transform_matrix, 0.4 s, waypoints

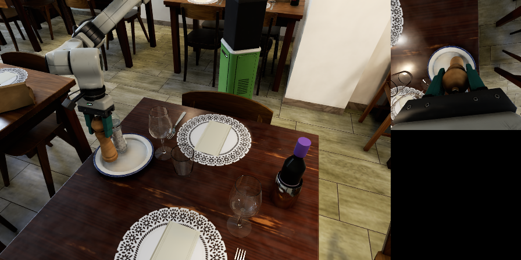R 604 534 158, 9 15 -98, 86 -51 0, 48. Camera 449 1183 694, -18 -72 -67, -97 24 -1
matrix: 0.497 0.863 0.092 0.604 0.849 -0.505 0.153 0.534 0.178 0.002 -0.984 0.158; gripper: 0.048

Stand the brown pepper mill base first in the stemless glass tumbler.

matrix: 0.449 0.889 0.083 0.560 0.876 -0.457 0.156 0.562 0.177 0.002 -0.984 0.226; gripper: 0.038
